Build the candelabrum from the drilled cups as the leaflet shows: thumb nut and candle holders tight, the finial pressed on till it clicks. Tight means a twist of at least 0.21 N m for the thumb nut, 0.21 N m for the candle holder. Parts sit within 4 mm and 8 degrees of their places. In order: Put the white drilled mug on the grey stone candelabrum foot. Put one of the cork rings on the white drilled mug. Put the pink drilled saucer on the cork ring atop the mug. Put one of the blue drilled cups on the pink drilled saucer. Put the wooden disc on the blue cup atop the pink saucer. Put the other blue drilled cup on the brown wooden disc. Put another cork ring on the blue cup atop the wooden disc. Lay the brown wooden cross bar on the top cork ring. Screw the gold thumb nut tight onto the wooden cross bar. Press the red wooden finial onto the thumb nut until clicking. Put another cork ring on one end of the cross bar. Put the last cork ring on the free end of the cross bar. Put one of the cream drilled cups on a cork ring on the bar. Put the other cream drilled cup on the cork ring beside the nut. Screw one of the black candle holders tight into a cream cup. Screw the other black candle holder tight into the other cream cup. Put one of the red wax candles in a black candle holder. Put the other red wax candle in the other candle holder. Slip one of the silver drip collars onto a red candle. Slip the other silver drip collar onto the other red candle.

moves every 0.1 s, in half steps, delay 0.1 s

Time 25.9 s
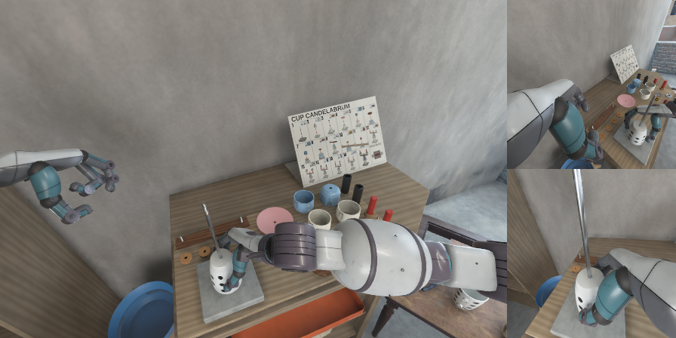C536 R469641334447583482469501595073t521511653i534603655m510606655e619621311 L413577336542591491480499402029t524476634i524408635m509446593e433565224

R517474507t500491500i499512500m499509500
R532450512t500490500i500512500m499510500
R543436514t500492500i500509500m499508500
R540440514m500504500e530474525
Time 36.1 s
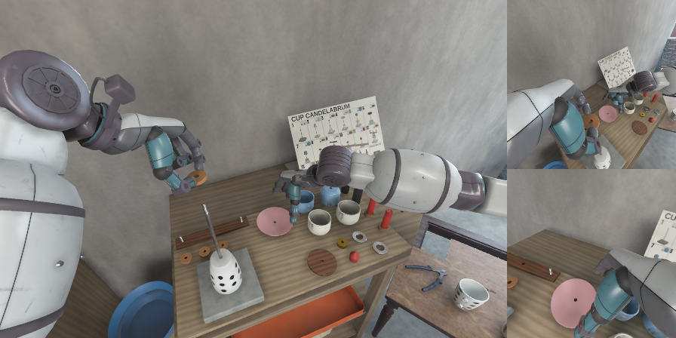C536 R514639388470595490469500595085t521486652i522630653m509555593e647598328 L466567335538592492492495400018t524469634i526418636m509444579e437579220

L500546496499498497500i501505498
L500522500t500498499i500504499
Lt500499499i500503499m500501502
Lm500501503
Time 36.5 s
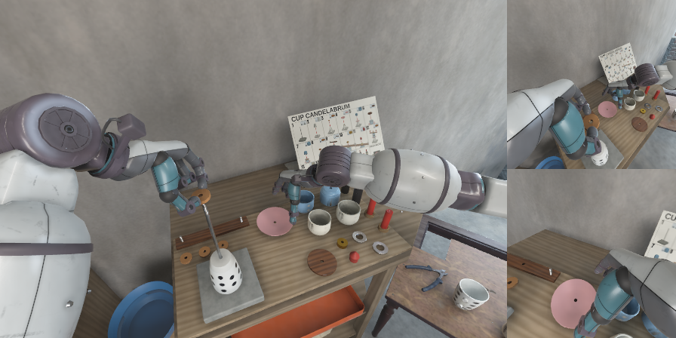C536 R514639388470595490469501595085t521486652i522630653m509555593e647598328 L467577333539592492494494400018t524468634i526418636m509444579e437585215

Lm500501503
L499502502m500500503
L499506502499500502500
L500510500
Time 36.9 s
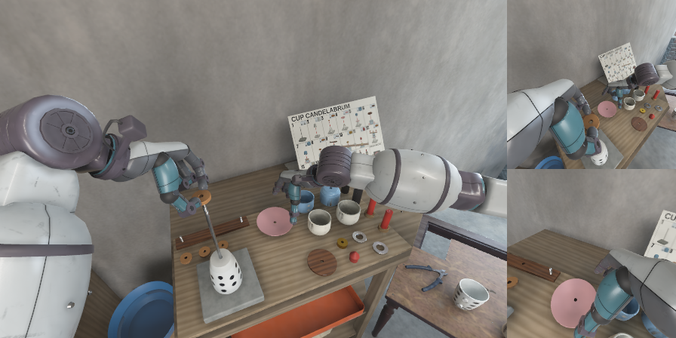C536 R514639388470595490469501595085t521486652i522630653m509555593e647598328 L467577333539592492494494400017t524469634i526418636m509445583e437585215

L501514498499500502500
L501518498
L500516500
L500512500
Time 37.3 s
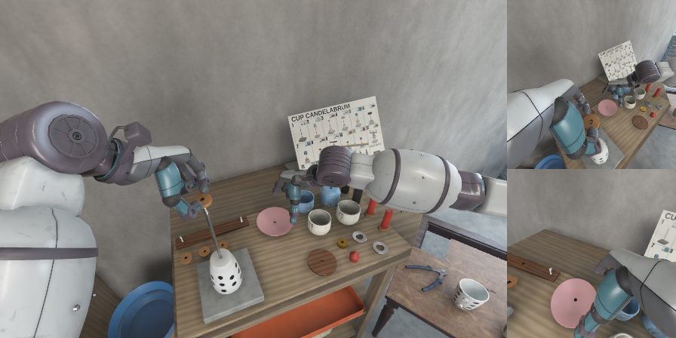C536 R514639388470595490469501595085t521486652i522630653m509555593e647598328 L467580333538592492494493400017t524469634i526418636m509445584e438586214

L500506500
hold
hold
hold
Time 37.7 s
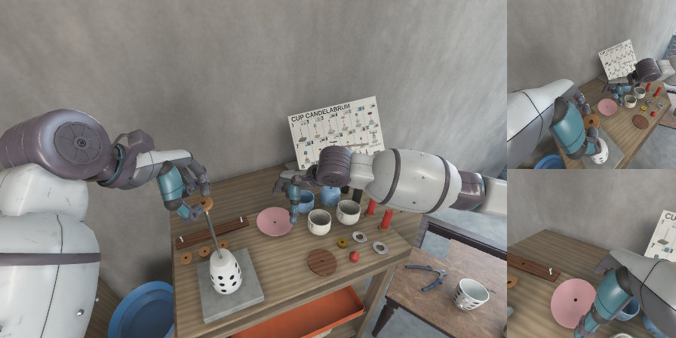C536 R514639388470595490469501595085t521486652i522630653m509555593e647598328 L467581333538592492494493400017t524469634i526418636m509445584e438587214

L500512500501500503500
L500530500
L500554500501500503500
L499570502
L500578500
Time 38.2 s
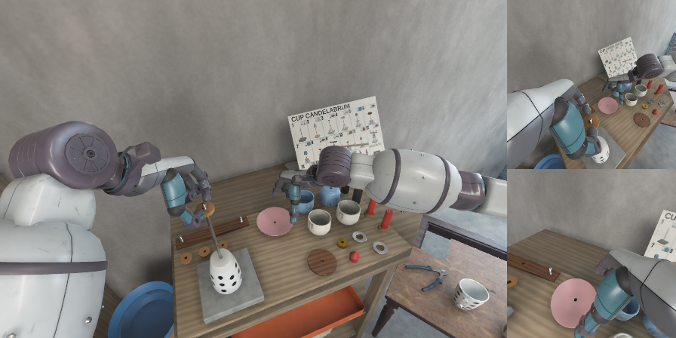C536 R514639388470595490469501595085t521486652i522630653m509555593e647598328 L467587333536593492494494400017t524469634i526418636m509445584e439589212

L500580500
L500580500
L500582500
L500582500
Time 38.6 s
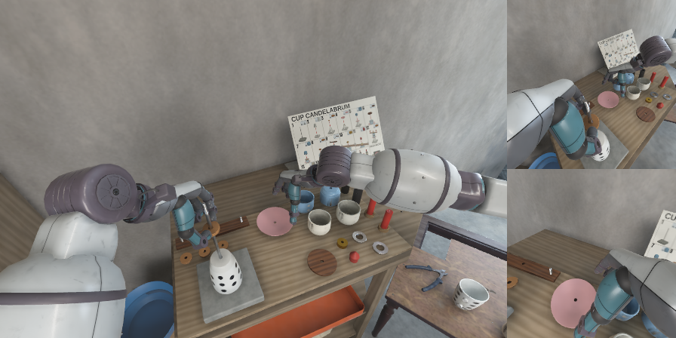C536 R514639388470595490469501595085t521486652i522630653m509555593e647598328 L467605333536593492494494400017t524469634i526418636m509445584e442598207

L500582500
L500580500
L500574500
L500554500
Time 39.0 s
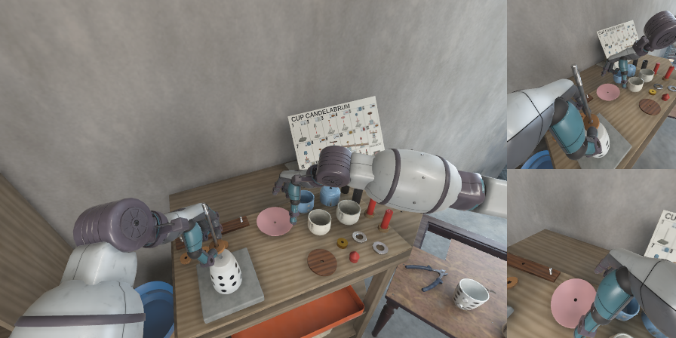C536 R514639388470595490469501595085t521486652i522630653m509555593e647598328 L467619333536593492494494400017t524469634i526418636m509445584e445603204

L500534500
L500514500
L500506500
hold
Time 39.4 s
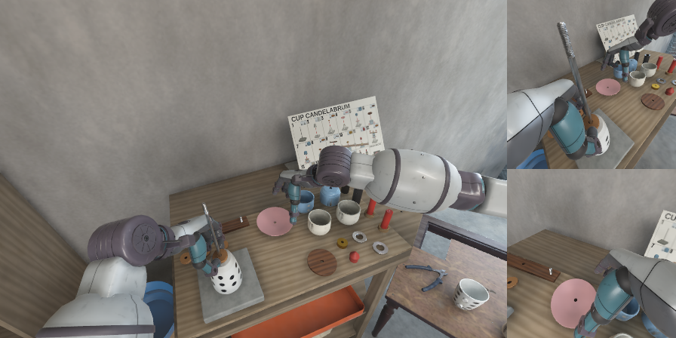C536 R514639388470595490469501595085t521486652i522630653m509555593e647598328 L467627333536593492494494400017t525469634i526418636m509445584e446606202

hold
R490514497 Lt500498499
R482528495 Li501504498m500500499
R473548490501500498500 Lm500500498
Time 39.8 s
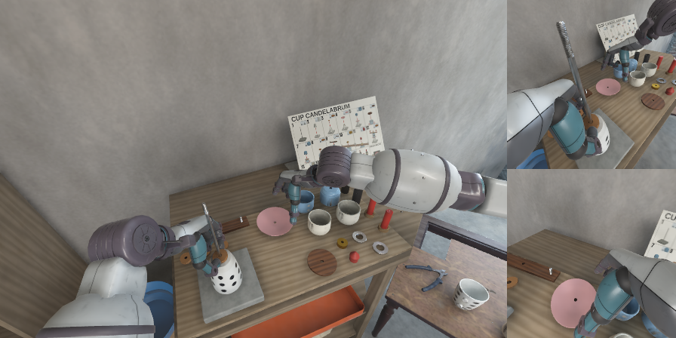C536 R513641388470595490469501595085t521486652i522630653m509555593e645599327 L467628333536593492494494400017t525469634i526418636m509445584e446606202

R469554490 Li501503499m500500499
R471556491 Lt500499499i500503499
R480548494
R490534497 Lt499498499i500504499
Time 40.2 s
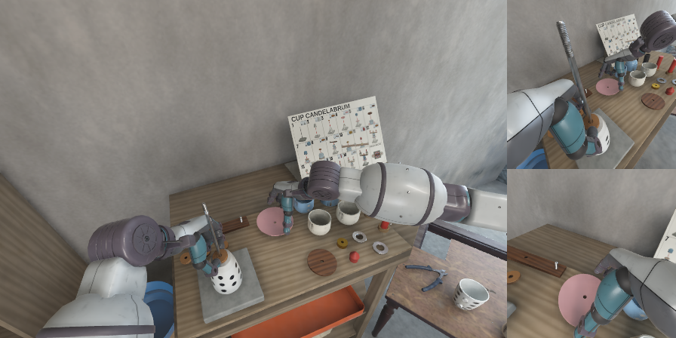C536 R508650386471595490469501595085t521486652i522630653m509555593e640603326 L467628333536593492494494400017t525469634i526417635m509445582e446606202

R495522497 Lm500500499
Lt500496498i501505498m500500498
R498506499 Lt500498499i501503499
Lt500499499m500500501
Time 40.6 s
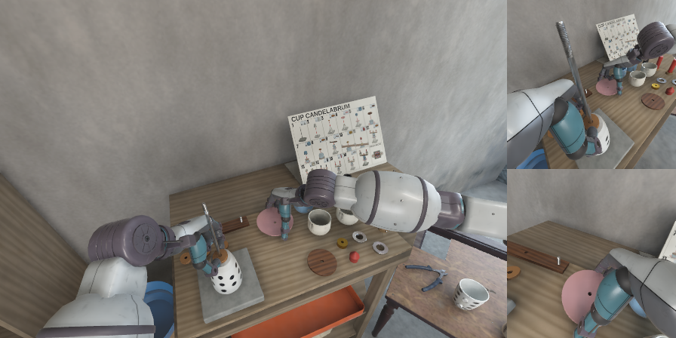C536 R506655386471595490469500595087t521485651i522631652m509555593e639605324 L467628333536593492494494400017t525468634i526417636m509445581e446606202

Rt501502501i500498501 Li500503499
Lm500500502
R500504500
R500506500t500503501i499497501e502496501
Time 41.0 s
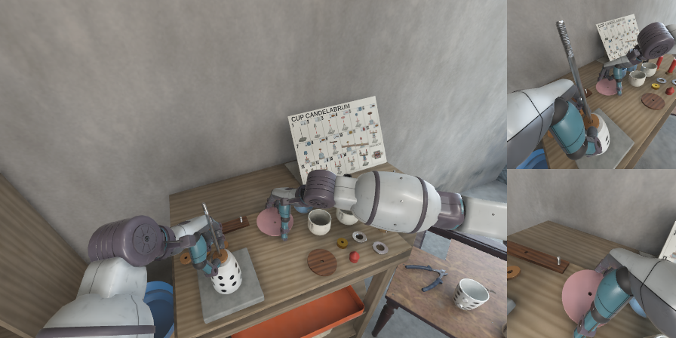C536 R506655386471595490469500595088t522484651i522631652m509555593e639606324 L467628333536593492494494400017t525469634i526417636m509445582e446606202

Rt500504501e502496501
hold
R500506500500502500500i499497501
Rt500504501i500496501 Lm500501501
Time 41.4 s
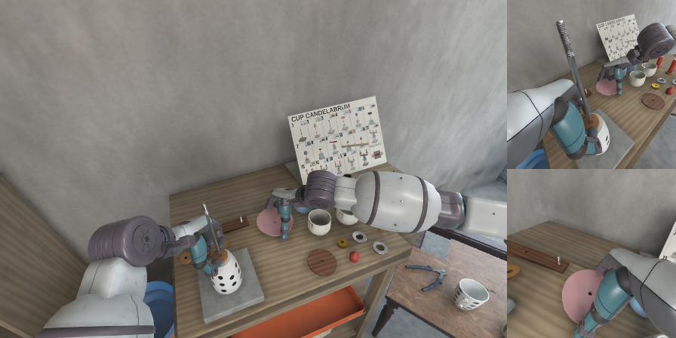C536 R506656386471595491469500595087t522485651i521631652m509555593e639605324 L467628333536593492494494400017t525469633i526417636m509445583e447606202

hold
Rt500510503
Rt500512503i500494502m500500498
Rt500515504i500491503m500499496
Rt500516504i500488504
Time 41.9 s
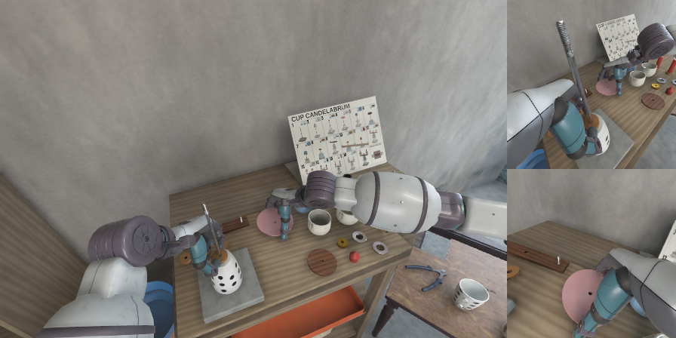C536 R506656386471595490469500595086t522486652i522631652m509555593e639605324 L467628333536593492494494400017t525469633i526417636m509446584e447606202

Rt500514503m500500496
Rm500500496
Ri500489503m500500496
Rm500500496
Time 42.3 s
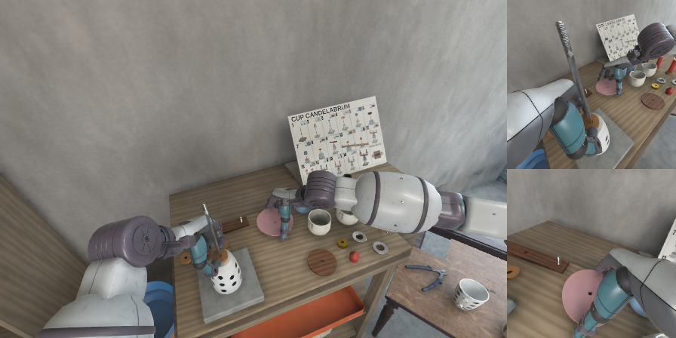C536 R506656386471595491469500595085t522487652i522630652m509554587e639605324 L467628332536593492494494400017t525469634i526417636m509446584e447606202

hold
Rt500516503m500500496
hold
R500502500t500516504m500500496
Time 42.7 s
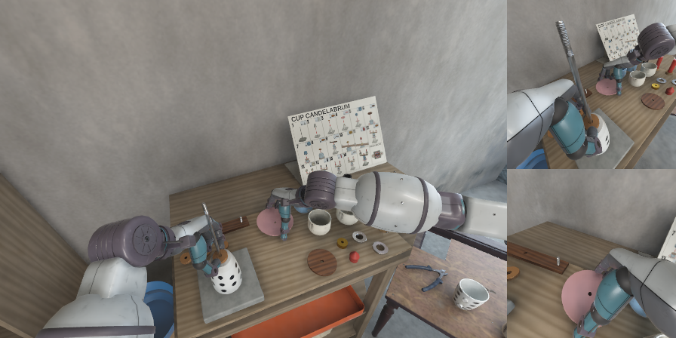C536 R506655386470595492470499595085t522486651i522629653m509554583e639605324 L467628333536593492494494400017t525469634i526417636m509446584e447606202

R500498500
R500488500
R498478499m500501498
R500470500
